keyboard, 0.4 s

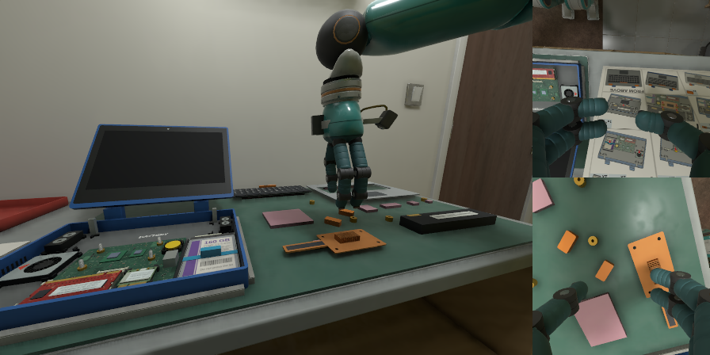R 131 81 307, 8 100 3, -5 4 -100, 64, tips 0 -44 146, 12 37 147, -12 38 147. L -400 -86 84, -1 100 0, -97 -1 -25, 24, tips 0 22 129, 12 -20 131, -12 -20 130. Base. Camera 162, 0 18 98, 100 0 0

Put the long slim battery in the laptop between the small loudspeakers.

R> d94 f6 w11 k2 q14 j4 x8 thumb 0 2 -1 index 0 -1 0 L> x1
